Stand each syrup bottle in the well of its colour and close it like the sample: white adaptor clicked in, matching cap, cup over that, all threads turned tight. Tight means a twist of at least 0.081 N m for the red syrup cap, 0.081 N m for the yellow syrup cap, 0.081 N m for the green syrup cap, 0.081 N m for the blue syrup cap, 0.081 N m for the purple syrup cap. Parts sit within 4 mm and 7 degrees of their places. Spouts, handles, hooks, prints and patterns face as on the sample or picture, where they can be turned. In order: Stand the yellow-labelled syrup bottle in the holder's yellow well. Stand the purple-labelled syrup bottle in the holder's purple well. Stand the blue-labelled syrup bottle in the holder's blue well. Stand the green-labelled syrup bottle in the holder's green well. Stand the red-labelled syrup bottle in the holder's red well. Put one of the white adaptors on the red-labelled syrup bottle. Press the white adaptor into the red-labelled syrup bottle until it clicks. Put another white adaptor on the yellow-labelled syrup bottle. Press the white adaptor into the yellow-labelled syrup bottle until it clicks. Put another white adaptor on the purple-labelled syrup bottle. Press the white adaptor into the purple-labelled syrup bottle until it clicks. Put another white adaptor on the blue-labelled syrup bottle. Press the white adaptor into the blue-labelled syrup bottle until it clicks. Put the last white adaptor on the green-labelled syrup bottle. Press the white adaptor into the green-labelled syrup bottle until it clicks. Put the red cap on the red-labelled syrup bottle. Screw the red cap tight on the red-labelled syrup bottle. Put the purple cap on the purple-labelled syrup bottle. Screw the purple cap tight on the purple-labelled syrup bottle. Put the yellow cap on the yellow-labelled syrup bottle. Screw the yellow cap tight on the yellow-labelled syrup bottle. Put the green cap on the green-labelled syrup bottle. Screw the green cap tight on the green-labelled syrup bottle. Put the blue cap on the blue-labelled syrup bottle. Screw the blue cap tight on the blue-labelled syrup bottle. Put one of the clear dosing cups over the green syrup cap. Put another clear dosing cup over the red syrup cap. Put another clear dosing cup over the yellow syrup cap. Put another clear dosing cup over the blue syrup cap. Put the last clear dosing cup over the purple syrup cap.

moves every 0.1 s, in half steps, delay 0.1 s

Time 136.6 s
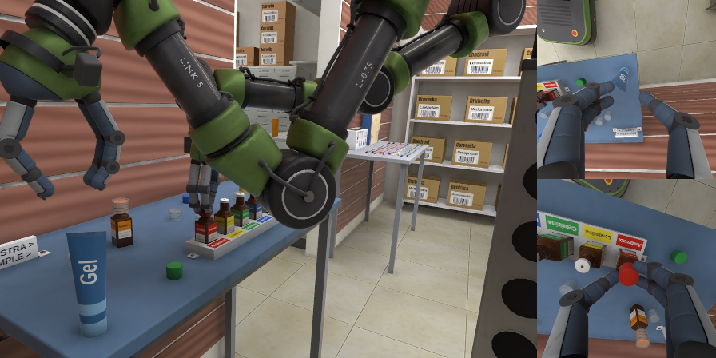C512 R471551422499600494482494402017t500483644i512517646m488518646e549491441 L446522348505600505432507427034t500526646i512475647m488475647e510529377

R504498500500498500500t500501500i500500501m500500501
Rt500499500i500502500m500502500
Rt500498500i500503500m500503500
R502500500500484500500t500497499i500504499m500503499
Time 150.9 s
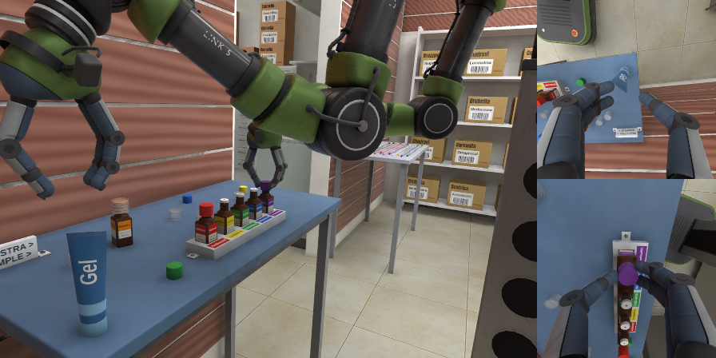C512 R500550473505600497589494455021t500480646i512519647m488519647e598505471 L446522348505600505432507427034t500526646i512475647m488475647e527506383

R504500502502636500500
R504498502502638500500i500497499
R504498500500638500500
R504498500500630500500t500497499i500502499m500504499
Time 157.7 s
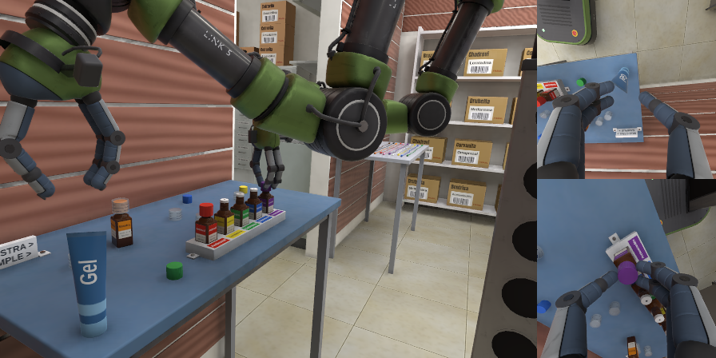C512 R500550473505600495564493423023t500480644i512522646m488519646e594504470 L446522348505600505432507427034t500526646i512475647m488475647e527506383

R500498500502406504500t500503500i500496499m500497499
R500498502500450502500t500515495i500486496m500487496
R502498500500482502500t500527486i500477490m500477490
R502498500500504500500t500524488i500480492m500480492
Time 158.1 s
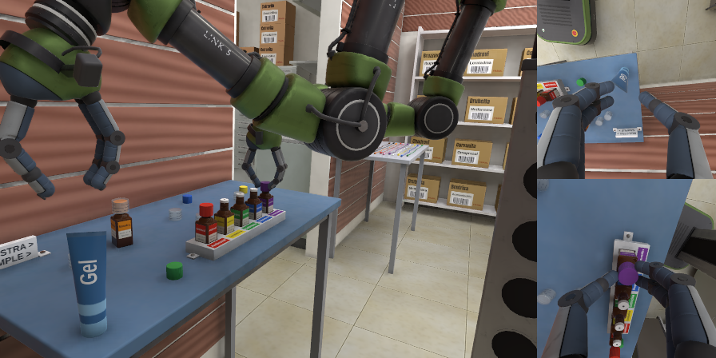C512 R500550473506600499596494471021t500481645i512520646m488518646e599506471 L446522348505600505432507427034t500526646i512475647m488475647e527506383

R504498500500544500500t500521490i500482493m500482493
R504498502500590500500t500518492i500484494m500484494
R504498502500622500500t500517493i500485494
R504498502500634500500t500516494i500486495m500485495
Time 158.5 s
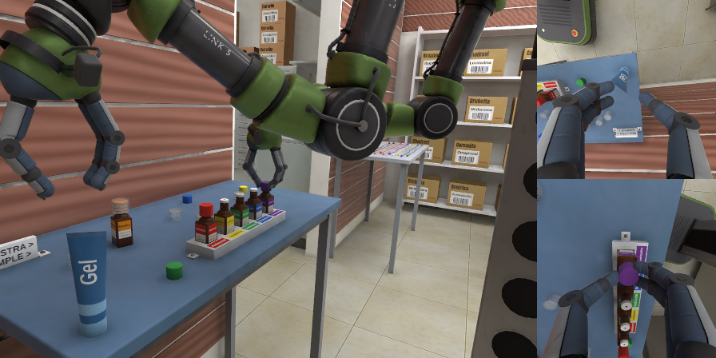C512 R500550473506600498592494462016t500484643i512518646m488516645e598505471 L446522348505600505432507427034t500526646i512475647m488475647e527506383

R504498502502636500500t500515494m500486495
R504498502502638500500i500487495
R504498500502638500500t500514495i500487496
R504498500502630500500t500510496i500491497m500490497
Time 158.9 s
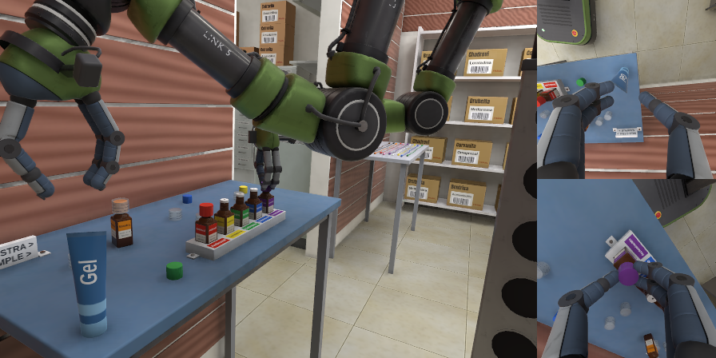C512 R500550473503600494539493408017t500483644i512518646m488517646e590503469 L446522348505600505432507427034t500526646i512475647m488475647e527506383

R504498500502592500500t500504499i500497499m500497499
R504498500500550500500t500499500i500501500m500501500
Rt500498500i500502500m500502500
R502498500t500497500i500503500m500503500
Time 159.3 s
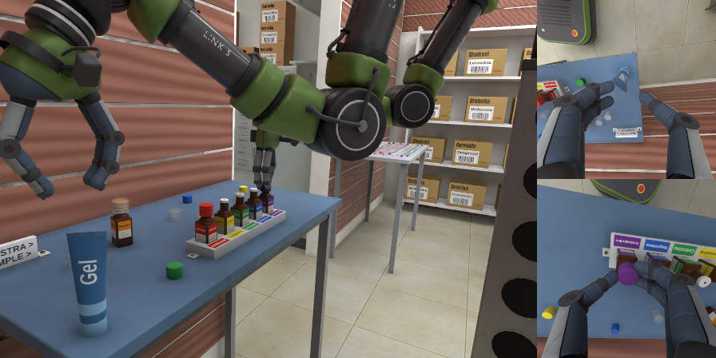C512 R501550473498600495470494405019t500482644i512519646m488518646e583499468 L445522348505600505432507427034t500526646i512475647m488475647e527506383

hold
R502498500500500500500
hold
R502498500500492500500
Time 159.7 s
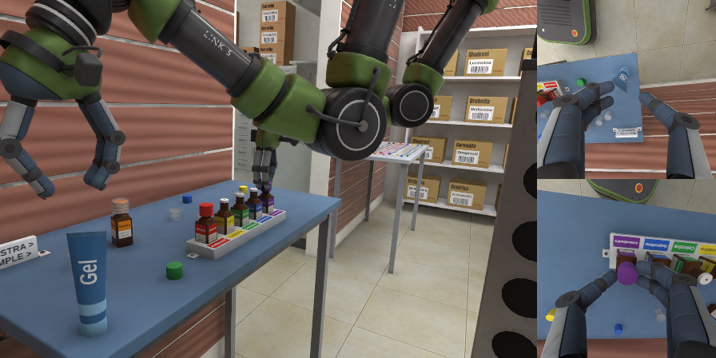C512 R501550473498600494468494406025t500479644i512521646m488520646e582499468 L446522348505600505432507427034t500526646i512475647m488475647e527506383

R500498500500454500500
R500498500500412500500
R500498500500380500500
R502500500502366500500
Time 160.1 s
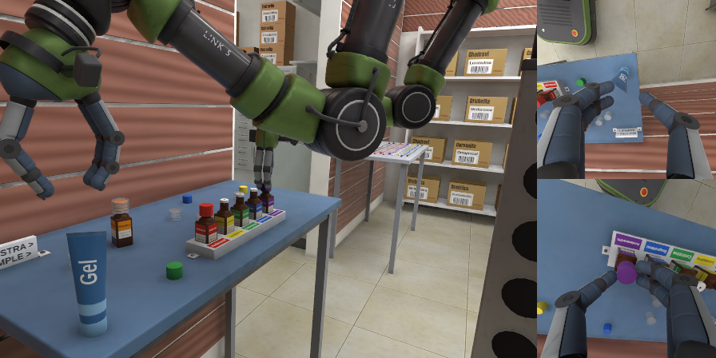C512 R500550473499600494481494402025t500479644i512521646m488520646e585500468 L445522348505600505432507427034t500526646i512475647m488475647e527506383

R502500500502364502500
R502500500500364502500m500502500
R500498500500364502500t500498501i500501500
R500496500500370502500t500501501i500497500m500497500
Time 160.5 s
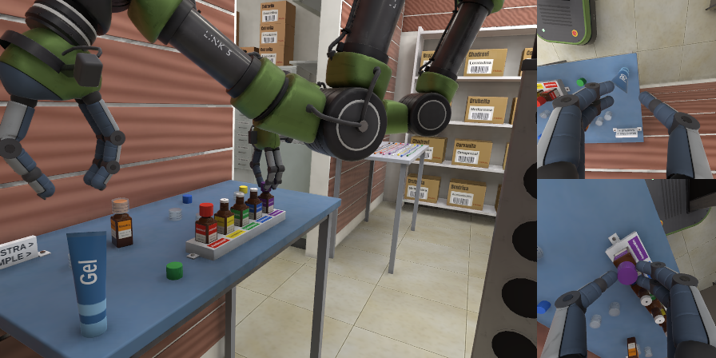C512 R500550473505600495564493423025t500479644i512521646m488521646e595504469 L446522348505600505432507427034t500526646i512475647m488475647e527506383

R500496500502406504500t500502501i500496500
R502498502500450502500t500499500i500500501m500500501
R502498500500482502500t500508498i500494499m500494499
R502500500500504500500t500517494i500487496m500488496
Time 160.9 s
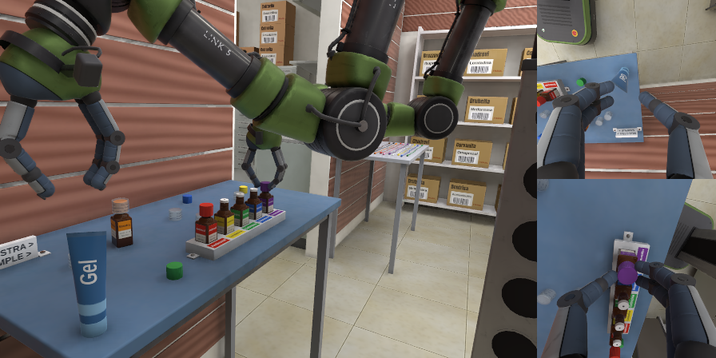C512 R500550473506600499596494473023t500479645i512520646m488519646e599506471 L446522348505600505432507427034t500526646i512475647m488475647e527506383

R504500502500544500500t500523490i500481493m500482493
R504500502500590500500t500515493i500485494m500488495
R504498502500622500500t500512495i500487495m500489496
R504498502500634500500t500511497i500488496m500490497
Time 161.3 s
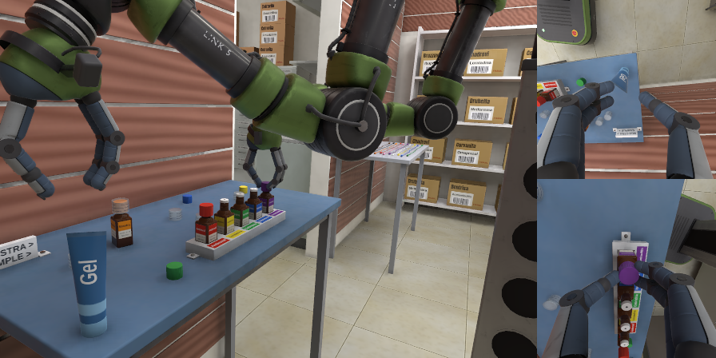C512 R500550473506600498592494462016t500484644i512519646m488516646e598505471 L446522348505600505432507427034t500526646i512475647m488475647e527506383

R504498502502636500500t500512496i500486495
R504498502502638500500
R504500500502638500500t500511496i500488496m500491497
R504498500502630500500t500508497i500492497m500494498
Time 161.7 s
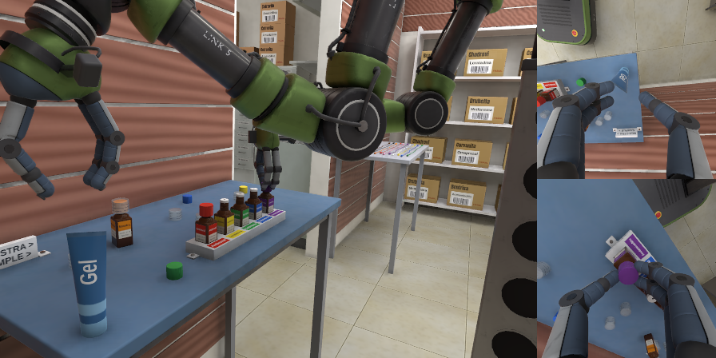C512 R500550473502600494529494405017t500483644i512518646m488516646e590503469 L446522348505600505432507427034t500526646i512475647m488475647e527506383

R504498500502592500500t500503499i500497499m500498499
R504498500500550500500t500499500i500501500m500501500
Rt500498500i500502500m500502500
R502498500500498500500t500497500i500503500m500503500
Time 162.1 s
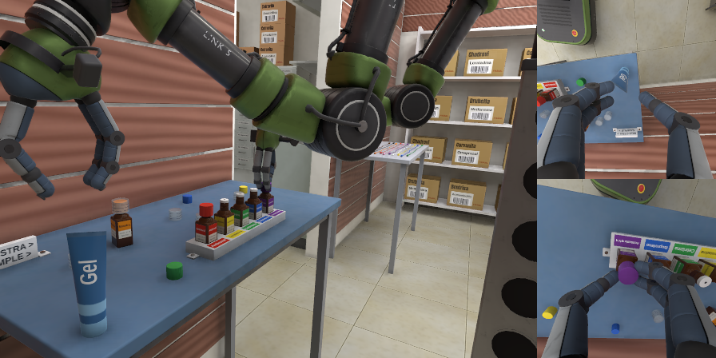C512 R501550474498600495469495405019t500482644i512519646m488517646e582499468 L445522348505600505432507427034t500526646i512475647m488475647e527506383

R500500500500456500500t500497500i500503500m500503500
R500500498500410500500i500503500
R500500498500378500500i500501500
R502498500500366500500
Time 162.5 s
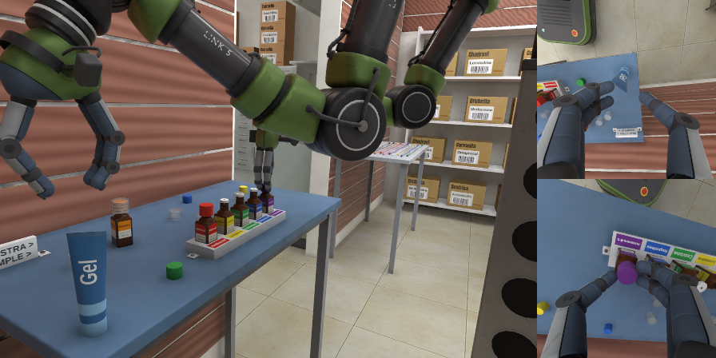C512 R500551473499600494489494401025t500479644i512522647m488520646e585500468 L446522348505600505432507427034t500526646i512475647m488475647e527506383

R500498500500364502500
R500498500500364502500
R500498500500364502500t500499500m500502500
R500498500502370502500t500502501i500496500m500497500
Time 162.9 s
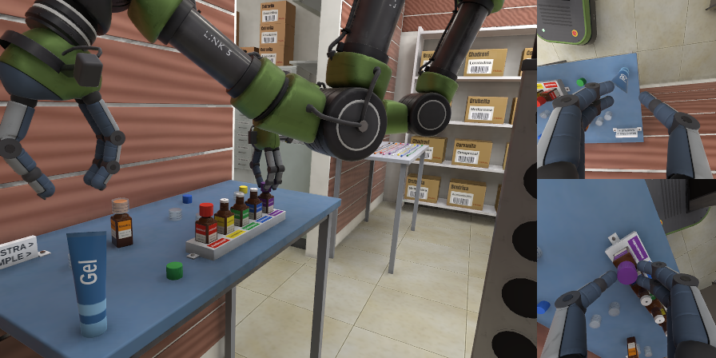C512 R500551473504600494556493417026t500478644i512523647m488521646e594504470 L446522348505600505432507427034t500526646i512475647m488475647e527506383

R500498500502406504500i500495500m500496500
R502498502502450502500
R502498502500482502500t500502500m500498500
R504498500500504500500t500512495i500490496m500491497
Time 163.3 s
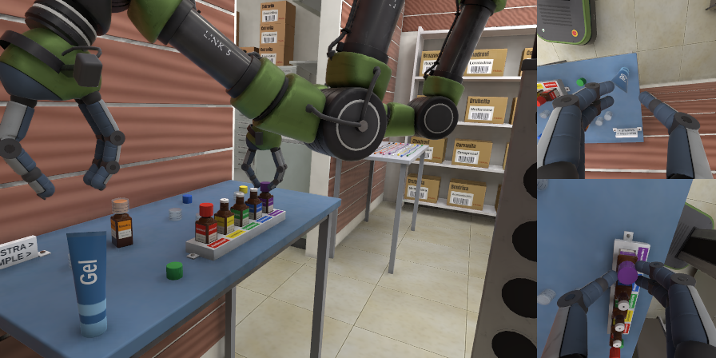C512 R500550473506600499596494473022t500480645i512520647m488518646e599506471 L446522348505600505432507427034t500526646i512475647m488475647e527506383

R504500500500544500500t500515493i500488495m500490496
R506500502500590500500t500510496i500491497m500494498
R504498502500622500500t500510497i500490497m500493498
R504496502500636502500t500512496i500488496m500491497
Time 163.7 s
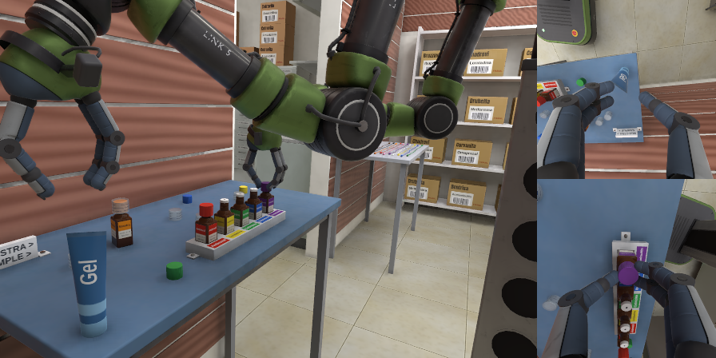C512 R500551473506600497589494455017t500483644i512519646m488516645e598505471 L446522348505600505432507427034t500526646i512475647m488475647e527506383

R502498502500638500500t500514494i500485495m500489496
R502498502502638500500t500516493i500484494m500488495
R504498500502638500500t500518492i500483493m500487494
R504498500502630500500m500486494
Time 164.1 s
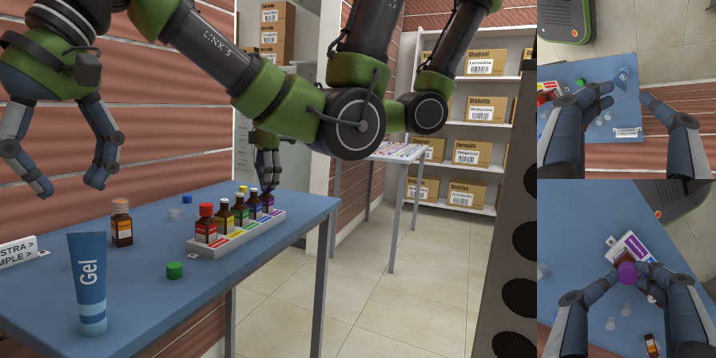C512 R500551473502600493528493404017t500483644i512518646m488515646e590503469 L446522348505600505432507427034t500526646i512475647m488475647e527506383

R504496500502592500500
R504496502500548500500i500483493
R504498500500516500500
hold
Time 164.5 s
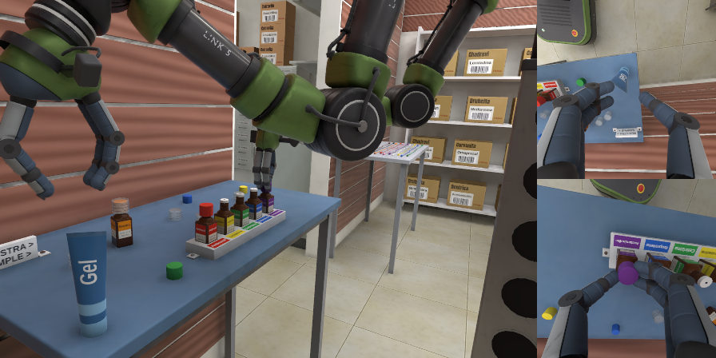C512 R500551473498600495469494405016t500483644i512518646m488515645e582499468 L445522348505600505432507427034t500526646i512475647m488475647e527506383

hold
Rt500514494i500487495m500490496
R502498500500498500500t500505499i500495499m500496499
Rt500499500i500501500m500501500
R502498500500494500500t500498500i500502500m500502500
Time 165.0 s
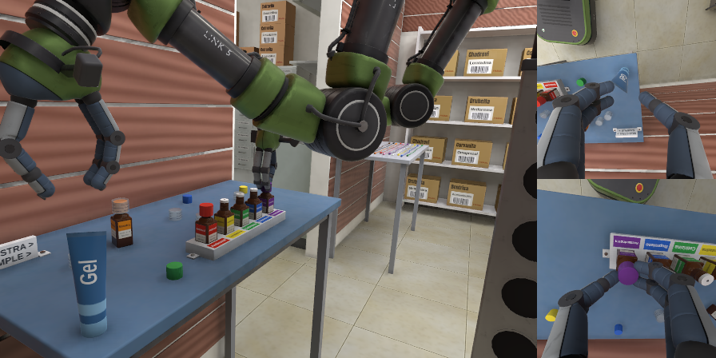C512 R501551473498600495468494405017t500483644i512519646m488515645e582499468 L446522348505600505432507427034t500526646i512475647m488475647e527506383

R502498500500472500500t500497500i500503500m500503500
R500498500500446500500
R500498500500428500500
R502498500500424500500t500501501i500496500m500499501
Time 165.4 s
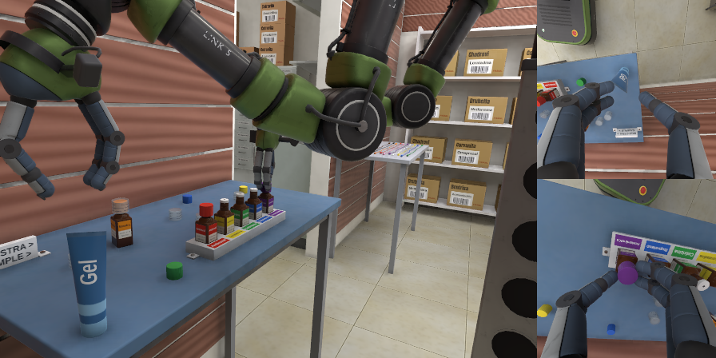C512 R500551473499600494482494402023t500479644i512521646m488518646e584500468 L446522348505600505432507427034t500526646i512475647m488475647e527506383

R502498500500444500500t500502501
R504498500500468500500
Rt500509497i500493498m500493498
R502500500500502502500t500520491i500484494m500484494
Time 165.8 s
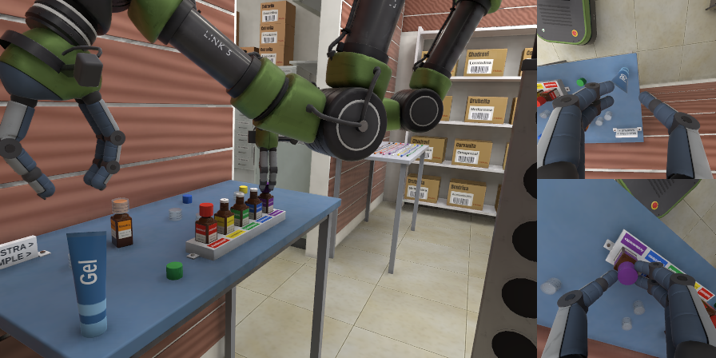C512 R500551473502600494516494401022t500480645i512519647m488518646e588502468 L446522348505600505432507427034t500526646i512475647m488475647e527506383

R502500500500528502500t500524488i500481492m500481492
R504498500500556500500t500519491i500483493m500484493
R504498500500576500500m500484494
R504498500500580500500t500518493
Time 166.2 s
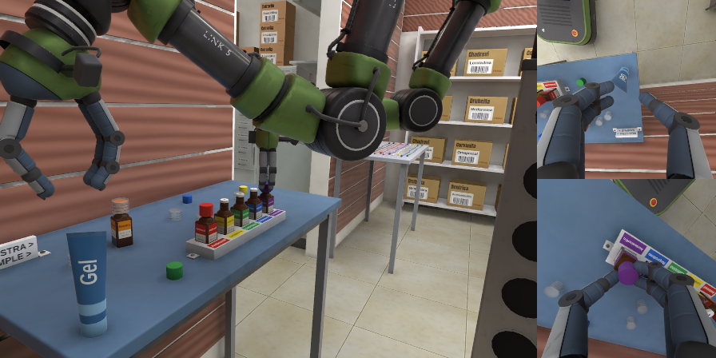C512 R500551473500600494505494400016t500483644i512518646m488516646e587501468 L446522348505600505432507427034t500526646i512475647m488475647e527506383

R504498500502558500500i500484494
R502498500502532500500t500518493
R502498500
Rt500517493i500486495m500485494
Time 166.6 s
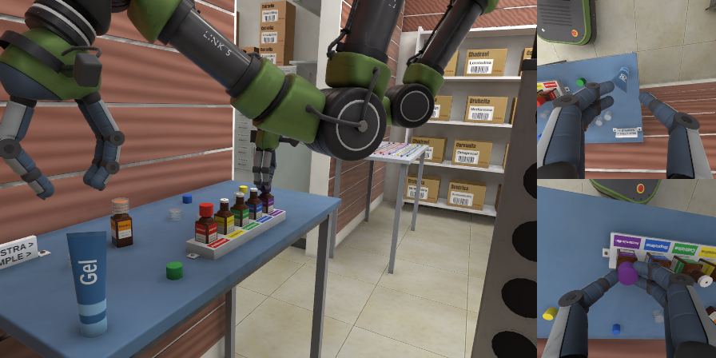C512 R500551473498600495469495405017t500483644i512517646m488516646e582499468 L445522348505600505432507427034t500526646i512475647m488475647e527506383

Rt500516493i500487495m500486494
Rt500512496i500490497m500489496
Rt500504499i500497499m500496499
R502498500500500500500t500499500i500501500m500501500
Rt500498500i500502500m500502500
R502498500500494500500t500497500i500503500m500503500
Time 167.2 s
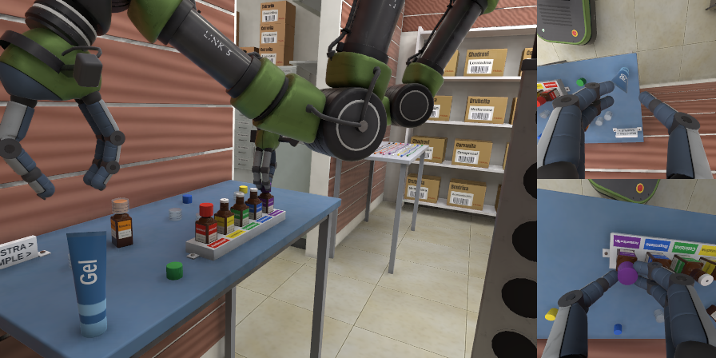C512 R500551473498600495469495405020t500481645i512518646m488518647e582499468 L446522348505600505432507427034t500526646i512475647m488475647e527506383

R502500500500470500500i500503500m500503500
R502500500498442500500t500498500i500503500
R502498500500420500500
R502498500500414500500t500502501i500497501m500497500
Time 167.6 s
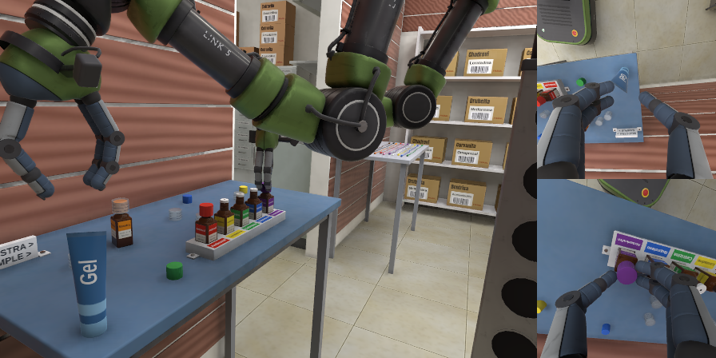C512 R500551473500600494489494401025t500478645i512521646m488520647e584500468 L445522348505600505432507427034t500526646i512475647m488475647e527506383

R502498500500436502500t500503501
R502500500500464502500
Rt500503499i500497499m500497499
R502500500500502500500t500511496i500491497m500491497
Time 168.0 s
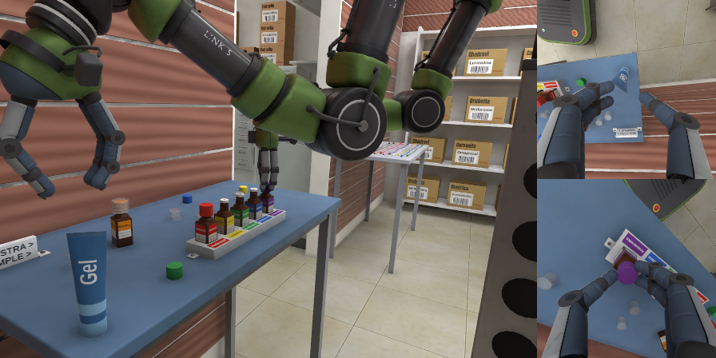C512 R500551473501600494524494403021t500480646i512519647m488518647e589502468 L446522348505600505432507427034t500526646i512475647m488475647e527506383

R504500500500532500500t500515493i500488495m500488495
R504498500500564500500t500513495i500489496m500490497
R504498500500586500500t500510497i500490497m500492498
R504498500500590500500t500511496m500491497
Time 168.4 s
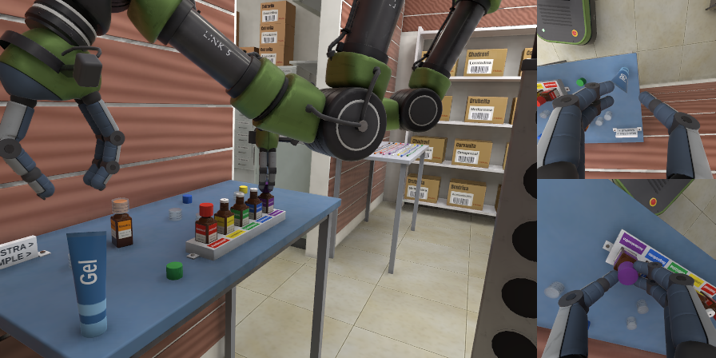C512 R500551473500600494503494400017t500483644i512518646m488516646e587501468 L446522348505600505432507427034t500526646i512475647m488475647e527506383

R504498500502564500500t500513495i500489496m500489496
R504498500502536500500t500515494i500489496m500488496
hold
Rt500514495i500491497
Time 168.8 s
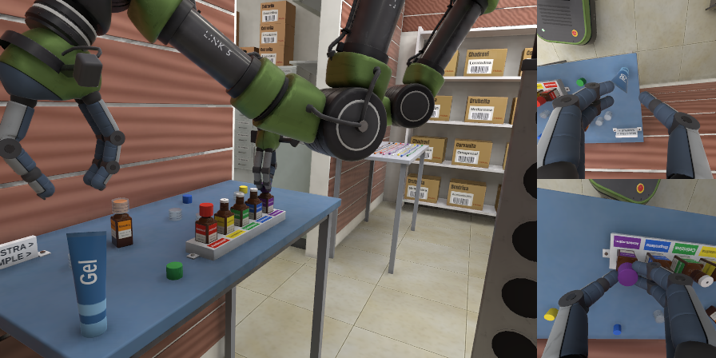C512 R501551473498600495469495405017t500482644i512516646m488517646e582499468 L446522348505600505432507427034t500526646i512475647m488475647e527506383

Rt500513495i500492497
Rt500510497i500494498m500490497
R502496500500500500500t500503499i500498499m500497499
Rt500499500i500501500m500501500
R502496498t500498500i500502500m500502500
R502492500500500500500t500497500i500504500m500503500
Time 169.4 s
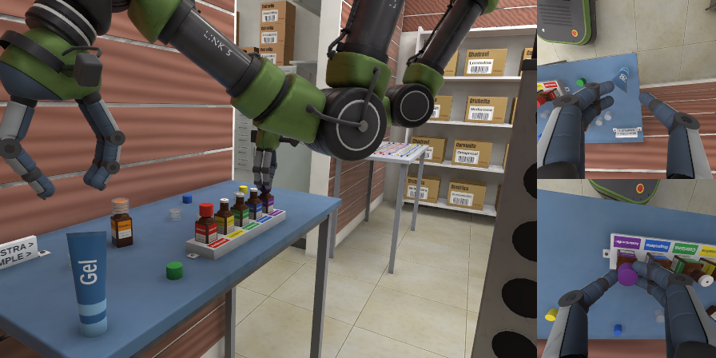C512 R501551473498600495469495405019t500481645i512516646m488518647e582499468 L446522348505600505432507427034t500526646i512475647m488475647e527506383

R502478500500492500500t500496500i500505500m500504500
R500464506500484500500t500494500i500508500m500506499
R496458524500474500500i500506501m500505500
R491460545500466500500m500503500
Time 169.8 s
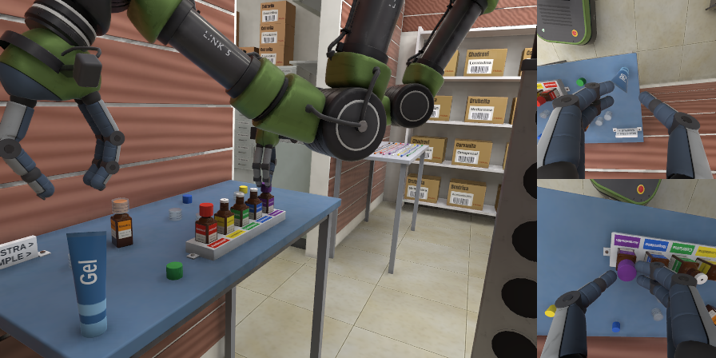C512 R500548474499600495473495404028t500477645i512521646m488522647e582499468 L445522348505600505432507427034t500526646i512475647m488475647e527506383

R482478575500462500500
R474496598500460500500t500500501
R469516616500460500500
R466528624500460500500
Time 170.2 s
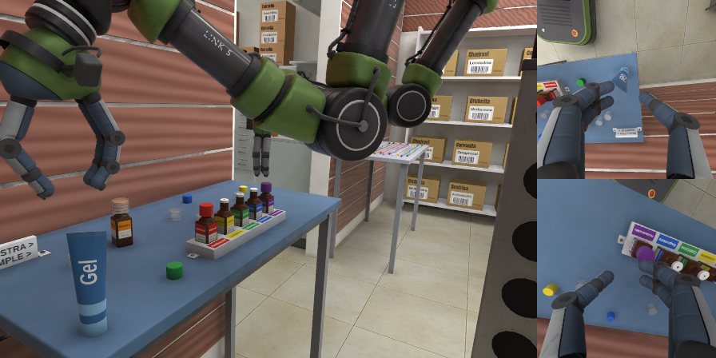C512 R497543484500600494493494400034t500474645i512525647m488525647e582499471 L446522348505600505432507427034t500526646i512475647m488475647e527506383

R466534626500462502500
R466536626502462502500
R466536626502460502500
R468538626502460502500
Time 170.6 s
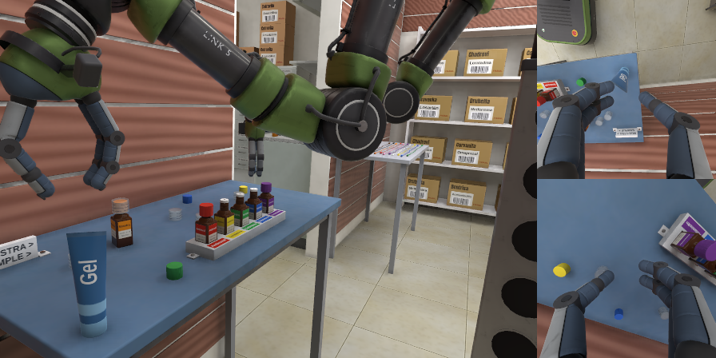C512 R491549506502600494517494402034t500474646i512525647m488525647e579497479 L446522348505600505432507427034t500526646i512475647m488475647e527506383

R468538624500460502500
R469540618500460502500
R472538602500460502500
R478538583500462502500
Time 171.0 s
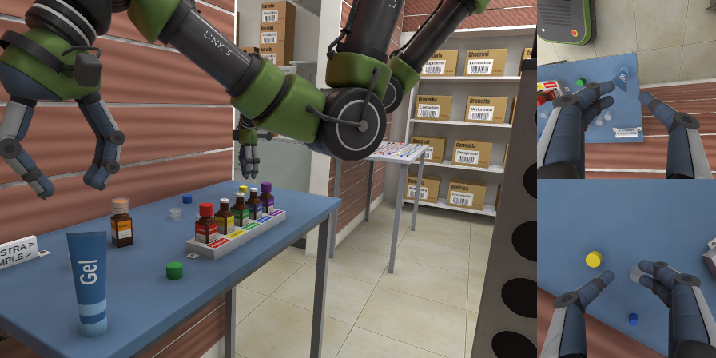C512 R485555527503600494540494409034t500474646i512525647m488525647e573492488 L446522348505600505432507427034t500526646i512475647m488475647e527506383

R488534555500472502500
R493528534502482502500
R499518514502490502500
hold
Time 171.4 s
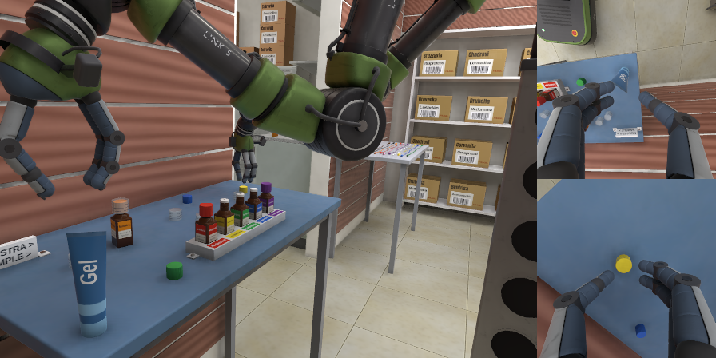C512 R482562539504600495556493417034t500474646i512525647m488525647e568487495 L446522348505600505432507427034t500526646i512475647m488475647e527506383

hold
hold
hold
R504512500
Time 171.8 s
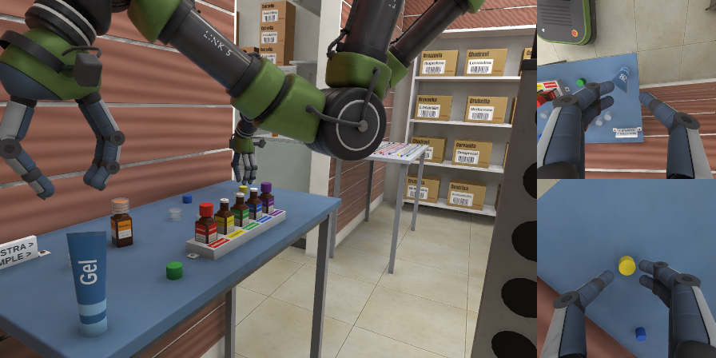C512 R482563539504600496558494419034t500474646i512525647m488525647e568487495 L446522348505600505432507427034t500526646i512475647m488475647e527506383

R504524500
R504532498
R504530498t500505500i500495500m500496500
R502522500t500506500m500495500
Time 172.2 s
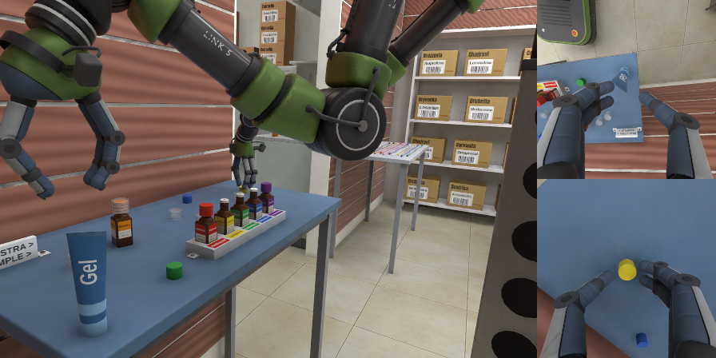C512 R482567539504600495558494419034t500474646i512525647m488525647e567486496 L446522348505600505432507427034t500526646i512475647m488475647e527506383

R502514500t500506500i500494500m500495500
Rt500505500i500495500m500495500
Rt500504498i500497499m500497499
Rt500512495i500491497m500491497
